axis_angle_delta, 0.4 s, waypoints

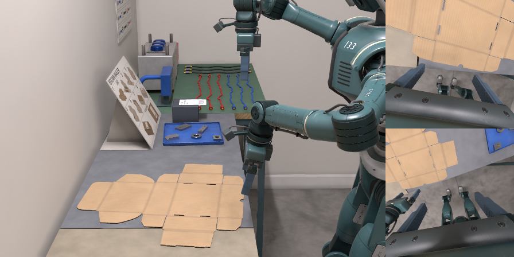R 416 6 346, 0 0 -100, 0 -100 0, 110. L 400 250 105, 23 -14 -96, 2 -99 15, 110. Base. Camera 359 1585 727, 13 -93 -34, -99 -13 -2

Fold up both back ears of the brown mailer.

right position: 0.1 -0.1 -0.1
left position: 2.7 1.4 0.7; rotation: 0.77 -0.52 -0.38 13.7
